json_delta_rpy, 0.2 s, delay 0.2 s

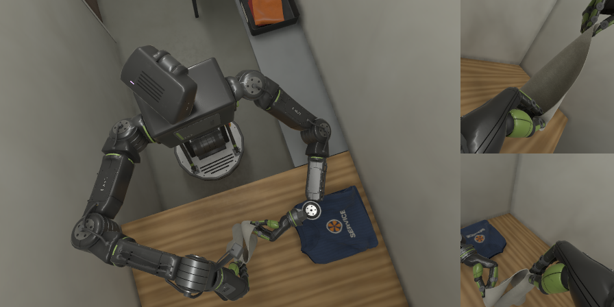R 555 -50 473, -5 24 -97, 98 21 0, 0, tips 16 38 125, 22 50 126, 7 46 124, -13 47 122, -28 49 109. L 502 38 264, -57 -75 -33, -80 60 2, 0, tips 17 -42 125, 24 -53 126, 6 -47 126, -13 -47 122, -28 -49 109. Base. Camera 323 18 1218, -11 5 -99, 41 91 0

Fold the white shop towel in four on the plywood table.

{}
